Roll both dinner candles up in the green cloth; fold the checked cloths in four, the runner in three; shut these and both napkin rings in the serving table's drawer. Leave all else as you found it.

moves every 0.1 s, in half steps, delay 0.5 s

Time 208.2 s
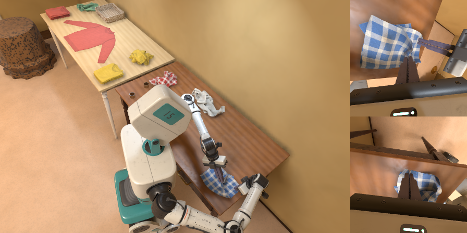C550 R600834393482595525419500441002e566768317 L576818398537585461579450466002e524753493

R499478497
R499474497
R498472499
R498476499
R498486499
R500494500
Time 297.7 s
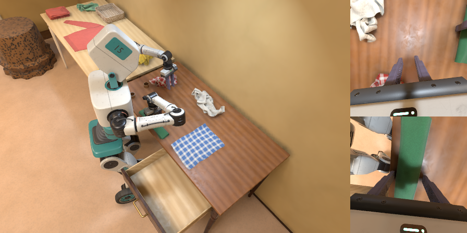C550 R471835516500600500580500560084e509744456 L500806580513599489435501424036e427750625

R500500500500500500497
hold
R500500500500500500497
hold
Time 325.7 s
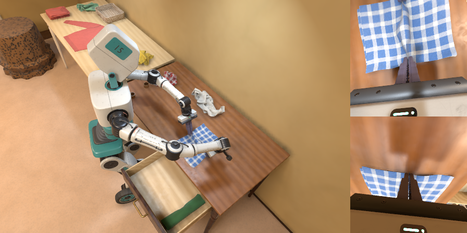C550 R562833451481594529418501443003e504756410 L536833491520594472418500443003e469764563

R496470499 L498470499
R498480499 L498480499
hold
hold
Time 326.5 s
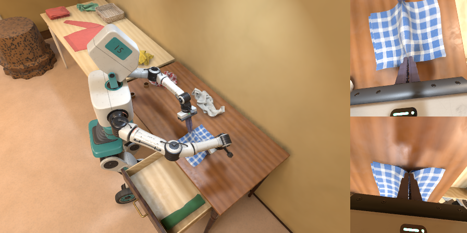C550 R561824450481594529418501443003e503751407 L535824490520594472418500443003e470759564

R499466497 L496466499
R499462497 L496462499
R499464497 L498462499
R499464497 L498464499
R501464498 L498466499
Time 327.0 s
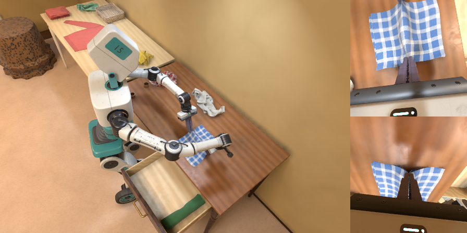C550 R561823450481594529418501443003e503751407 L535823490520594472418500443003e470759564

R499464497 L498466499
R498464499 L498466499
R498466499 L498464499
R498466499 L496464499
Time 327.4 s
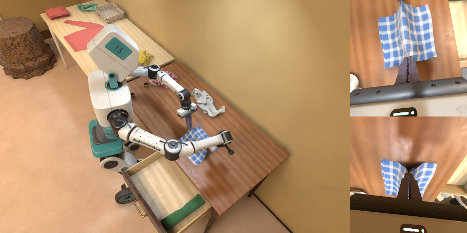C550 R561815450481594529418501443003e502748406 L534815490520594472418500443003e471755565

R499466497 L498464499
R499466497 L498466499
R500466500 L498468499
R500466500 L498466499
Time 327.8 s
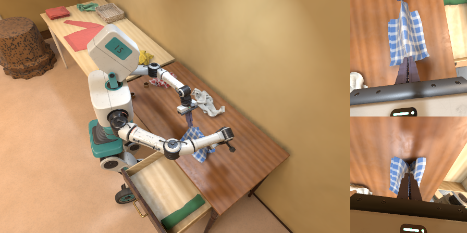C550 R561808449481594529418501443003e502745406 L534808490520594472418500443003e471751565

R500466500 L498466499
R498466499 L500466500
R499466497 L500468500
R499474497 L498474499
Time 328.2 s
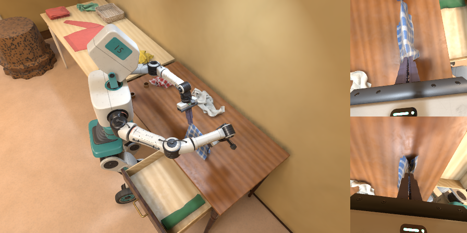C550 R560800449481594529418501443003e502742406 L533800490520594472418500443003e471747565

R500488500
L500498500
hold
hold
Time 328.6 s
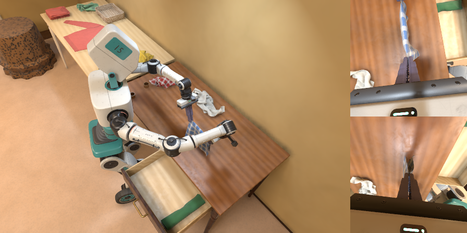C550 R560793449481594529418501443003e502739406 L533793489520594472418500443003e471743564

hold
hold
hold
hold
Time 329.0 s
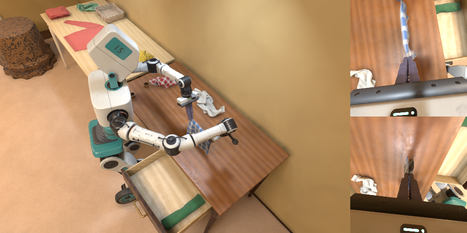C550 R560789449481594529418501443003e502738407 L533789489520594472418500443003e471741563

hold
hold
hold
hold
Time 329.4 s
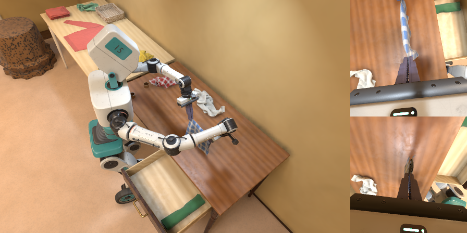C550 R560789449481594529418501443003e502738407 L533789489520594472418500443003e471741563

hold
hold
hold
hold
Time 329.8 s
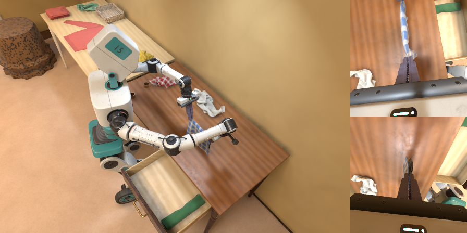C550 R560789449481594529418501443003e502738407 L533789489520594472418500443003e471741563

hold
hold
hold
hold
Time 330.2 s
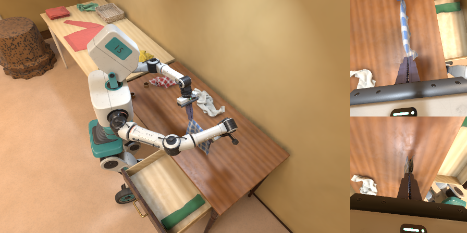C550 R560789449481594529418501443003e502738407 L533789489520594472418500443003e471741563

hold
hold
hold
hold
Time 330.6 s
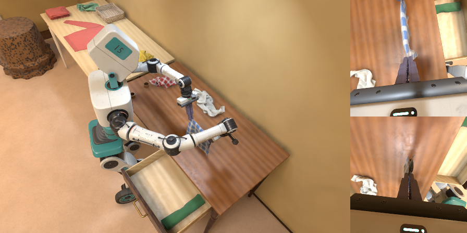C550 R560789449481594529418501443003e502738407 L533789489520594472418500443003e471741563

hold
hold
hold
hold
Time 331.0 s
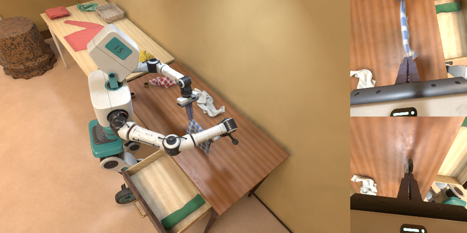C550 R560789449481594529418501443003e502738407 L533789489520594472418500443003e471741563

hold
hold
hold
hold
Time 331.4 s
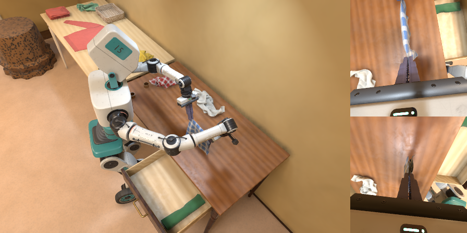C550 R560789449481594529418501443003e502738407 L533789489520594472418500443003e471741563

hold
hold
hold
hold
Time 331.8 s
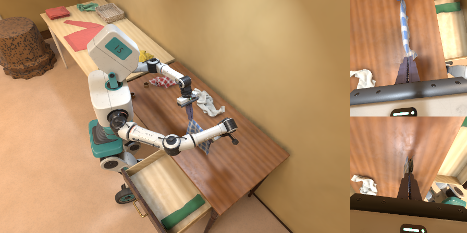C550 R560789449481594529418501443003e502738407 L533789489520594472418500443003e471741563

hold
B500500495
B500500485
B500500474
R499500496 L499500497 B500500464
B500500454
R499500498500502500500 L501500498 B500500446
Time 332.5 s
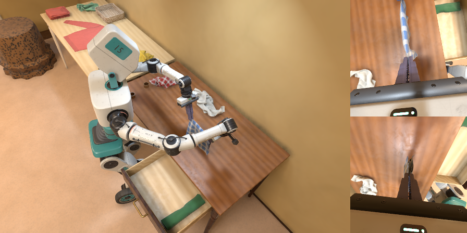C550 R560789448481594529418501443003e502738406 L533789489519594472417500444003e471741563

B500500439
B500500432
R500498498 B500500427
L498498498 B500500424
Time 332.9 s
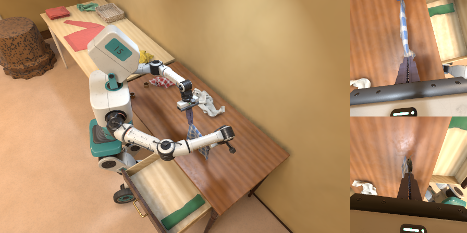C550 R555789435483594531413501450003e496738400 L532789478517594470413500451003e476741558

B500500422
B500500421
B500500421
B500500424
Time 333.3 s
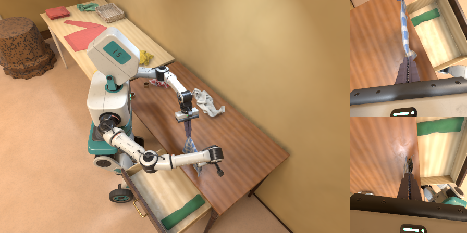C550 R541789406490594534405501469003e476738384 L526789453511594468405500468003e486741543

B500500428
L501500502 B500500433
B500500439
R501500502 B500500447
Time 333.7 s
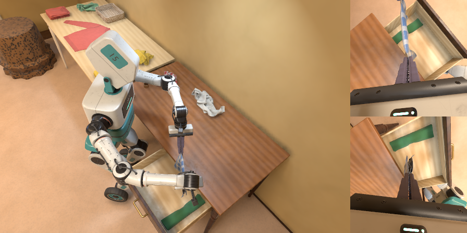C550 R516789375498594535400501492003e449738369 L513789424503594466400500492003e495741522

B500500456
L501500502 B500500466
B500500476
R503500501 L503500501 B500500486
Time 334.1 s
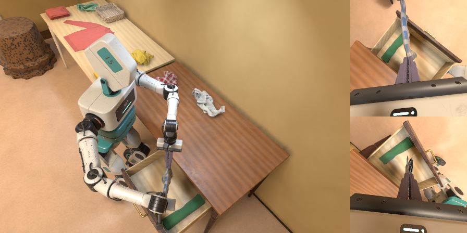C550 R485789352507594535401501516003e414738361 L493789400495594466401500515003e500741496

R504500502498498501500 L504500502
hold
hold
R499500498
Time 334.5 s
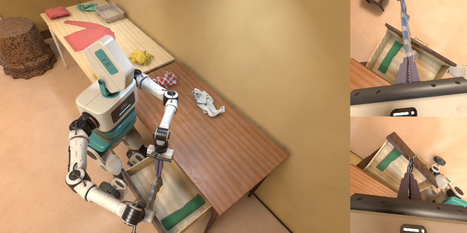C550 R470789344510594534403501526003e401738361 L483789391492594467403500525003e499741487

hold
hold
hold
hold
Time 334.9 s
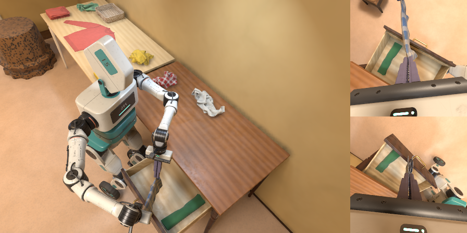C550 R468789343510594533404501527003e399738361 L482789390491594467404500527003e500741485

hold
hold
hold
hold
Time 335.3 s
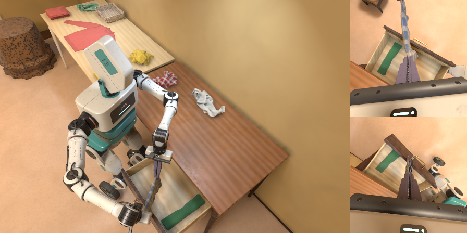C550 R468789343510594533404501527003e399738361 L482789390491594467404500527003e500741485

hold
hold
hold
hold
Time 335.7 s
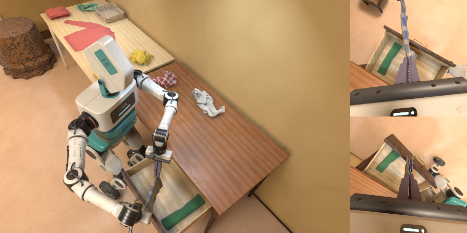C550 R468789343510594533404501527003e399738361 L482789390491594467404500527003e500741485

hold
hold
hold
R513500513494510499500 L529500508501510494500
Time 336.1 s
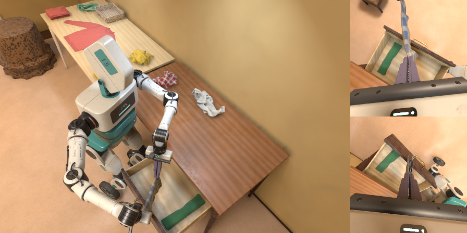C550 R468789343510594533404501527003e399738361 L482789390491594467404500527003e500741485

R524502528488522496500 L559502516502520487500
R528502534487526494500 L570502518502524485500
R527502533489526493500 L566504516504524483500
R526506531489526493500 L561504512504524483500
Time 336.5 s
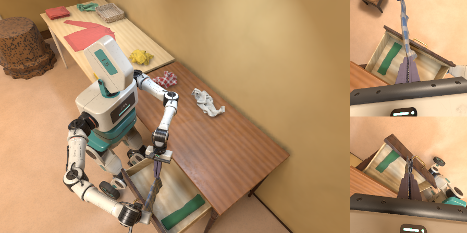C550 R468789343510594533404501527003e399738361 L482789390491594467404500527003e500741485

R525506529490526492500 L558506511503524486500
R523506530490524492500 L557508512503524486500
R522508529490524492500 L553510510503522486500
R521514530490524495500 L551512506502520485500
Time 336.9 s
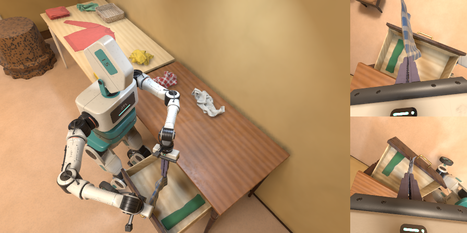C550 R474790350518596522410508543003e391738360 L495790393496595470410509542003e502740487

R521518530489524497500 L550516505501520483500
R522526531487524498500 L551524504500518481500
R522532531485524498500 L550532502498518482500
R518538529485522498500 L545538501498518482500
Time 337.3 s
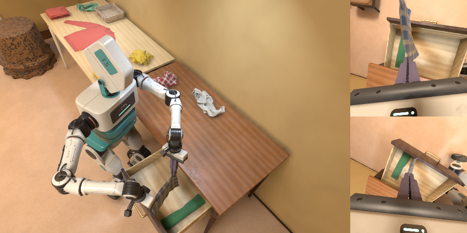C550 R478791356526596511419516556003e388738359 L506791396500596472419516556003e502740488

R516540526486522499500 L539542502499516484500
R512540519487520498500 L529542501499514484500
R508540514487516498500e521500504 L519542500501512486500
R502542508492510498500 L511542498501506490500
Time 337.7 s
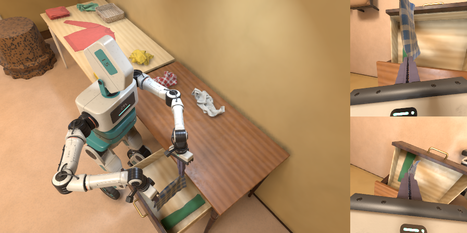C550 R484797363529595494432525569003e389738359 L519797396509596472432526568003e503742489

R501542502 L506542499499502494500
R500546500497502499500 L502542499498500497500
R500546500 L503546501
R500548500497500499500 L500548500501498497500
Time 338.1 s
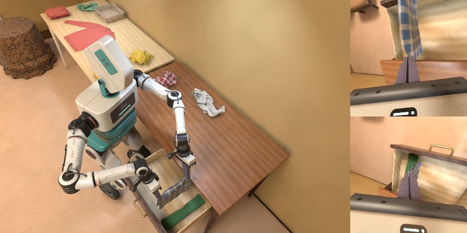C550 R486805367529594482442532575003e394739360 L525805397516594471442533575003e505745491

R501550497 L500550500500500496500
R500552500 L500552500500500496500
R500552500498500501500 L503552501
R501554497497500499500e504542502 L500554500e496514500
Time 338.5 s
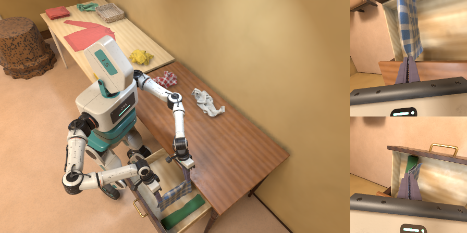C550 R487814368529593477445536575003e396741360 L526814396519593470445536575003e505750491

R501552497e498550501 L502552499499500498500e492528495
R499534498e498530501 L502532499
Re498512501
hold
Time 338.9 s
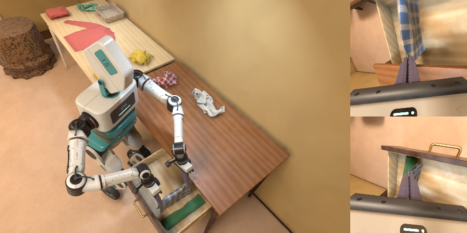C550 R487825368529593476445537575003e397746360 L526825396522593470445537575003e505755491

hold
R499500498
hold
hold
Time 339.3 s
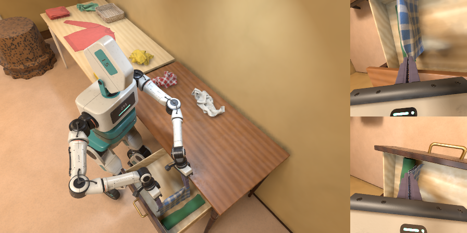C550 R487834367529592475445537575003e398753360 L526834396522593470445537575003e503760491

hold
L500500500
hold
hold
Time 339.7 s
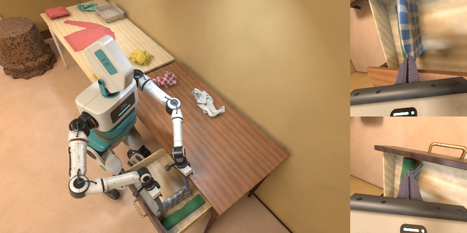C550 R487834367529592475445537575003e398754360 L526834396522593470445537575003e504760491

R501506497 L500508500
R501516497 L502516499
R501524497 L502522499
R499524498498502501500 L503524501
R496522505e499526503 L497522507502498499500
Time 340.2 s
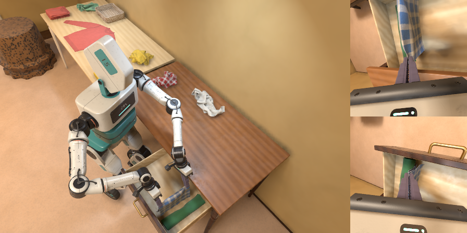C550 R487834367529592475445537575003e398754360 L526834396522593470445538575003e503760491

R491518512e488540503 L492520514
R482520520e480554505 L483518522501500497500
R477520528e475560508 L478518530502500496500
R473524533e477562512 L475524536
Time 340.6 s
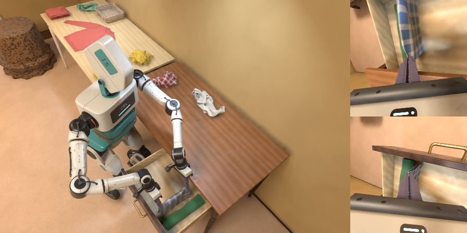C550 R487838367529592475445537575003e398755361 L526838396522593470445537575003e503762490

R473526536499500503500e479562515 L474526537503498501500
R471528537e481560519 L472530538504498500500
R472530538500502504500e481562523 L473532540
R473534536e484556524 L474534537504500500500
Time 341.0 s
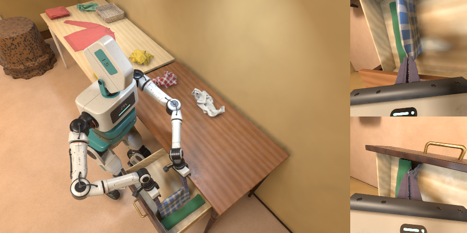C550 R484843371529592475445538575003e395767362 L523843400524593471445538575003e505764494

R474536535502500503500e482546520 L477534535
R477536531e482540520 L478536532506500501500
R477536528501500502500e484534519 L478536530
R479536527503500501500e485530518 L481534526504500500500
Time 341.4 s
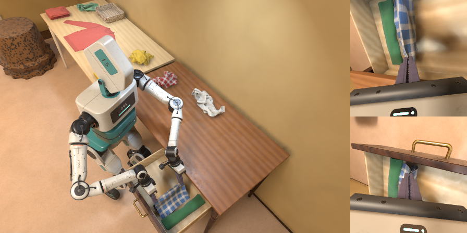C550 R478848378528593475445537575003e392777365 L517848407524593473445537575003e507766498

R481534526504500502500e485530518 L483534527504500500500
R481534523e488528519 L483534527504498500500
R481532523502500503500e488524519 L484532524504498500500
R483530522e489522516 L484532524
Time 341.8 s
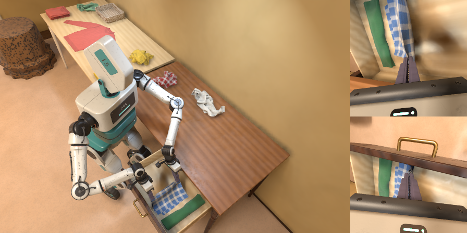C550 R473856386526594476444535576003e388788370 L512856415524594475444534576003e509769502

R484530519501500502500e489520516 L483530522503500501500
R484530519502500503500e491518515 L485528521504500502500
R485528518e490516513 L485528518506500501500
R490520513503502501500 L491520512
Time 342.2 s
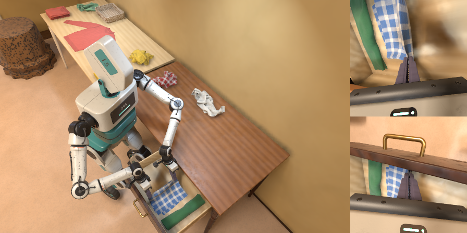C550 R469863391525594478444532576003e385794374 L508863420524594478444532576003e509772504

hold
L501500502
hold
R499500498
